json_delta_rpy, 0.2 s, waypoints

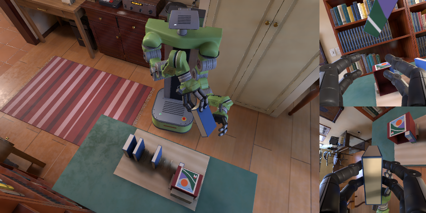R 601 182 433, 55 56 -63, -6 -72 -69, 27, tips 18 -21 146, 18 22 146, -18 22 146, -18 -21 146. L 607 297 260, 94 -25 23, -17 -94 -30, 46, tips 18 31 146, 18 -31 147, -18 -31 147, -18 31 146. Base. Camera 1097 122 1199, -51 -14 -85, -24 97 -1

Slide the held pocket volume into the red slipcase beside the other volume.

{"right": {"position": {"x": -0.3, "y": -0.1, "z": 1.1}, "rotation": {"roll": 0.3, "pitch": -0.1, "yaw": 0.0}, "grip": 0.10, "thumb": {"thumb_x": 0.0, "thumb_y": 28.1, "thumb_z": -13.5}, "index": {"index_x": 0.0, "index_y": -39.7, "index_z": -22.7}, "middle": {"middle_x": 0.0, "middle_y": -39.1, "middle_z": -21.0}, "ring": {"ring_x": 0.0, "ring_y": 38.2, "ring_z": -21.0}}, "left": {"position": {"x": -43.4, "y": 3.8, "z": 42.1}, "rotation": {"roll": 8.1, "pitch": -6.1, "yaw": -1.6}, "thumb": {"thumb_x": 0.0, "thumb_y": 0.1, "thumb_z": 0.0}, "index": {"index_x": 0.0, "index_y": -0.1, "index_z": -0.1}, "middle": {"middle_x": 0.0, "middle_y": -0.1, "middle_z": -0.1}, "ring": {"ring_x": 0.0, "ring_y": 0.1, "ring_z": -0.1}}, "base": {"forward": 0.0, "left": 0.1, "turn_left": 0.0}}
